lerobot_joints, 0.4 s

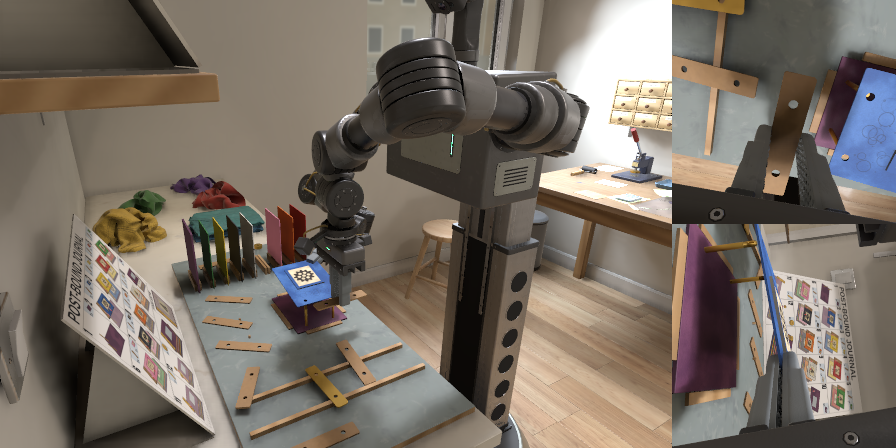R joints 27 36 -102 126 63 -20 96, 412 -65 914, 82 57 -8, 0 14 99, 1. L joints 105 15 -120 117 -61 2 8, 441 131 930, 0 1 -100, 1 -100 -1, 23. Torso joints 764. Base. Camera 790 785 1371, -43 -83 -36, -88 47 -1
{"right_j1.pos": 26.8, "right_j2.pos": 36.0, "right_j3.pos": -102.5, "right_j4.pos": 125.8, "right_j5.pos": 62.6, "right_j6.pos": -19.7, "right_j7.pos": 95.7, "right_grip.pos": 1, "left_j1.pos": 104.7, "left_j2.pos": 15.5, "left_j3.pos": -119.7, "left_j4.pos": 116.9, "left_j5.pos": -61.3, "left_j6.pos": 1.5, "left_j7.pos": 8.5, "left_grip.pos": 21, "t1.pos": 763.6, "forward.pos": 0.0, "left.pos": 0.0, "turn_left.pos": 0.0}

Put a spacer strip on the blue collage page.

{"right_j1.pos": 26.4, "right_j2.pos": 35.8, "right_j3.pos": -102.5, "right_j4.pos": 123.9, "right_j5.pos": 62.2, "right_j6.pos": -18.9, "right_j7.pos": 96.6, "right_grip.pos": 0, "left_j1.pos": 104.7, "left_j2.pos": 15.5, "left_j3.pos": -119.7, "left_j4.pos": 117.0, "left_j5.pos": -61.3, "left_j6.pos": 1.5, "left_j7.pos": 8.5, "left_grip.pos": 0, "t1.pos": 763.6, "forward.pos": 0.0, "left.pos": 0.0, "turn_left.pos": 0.0}
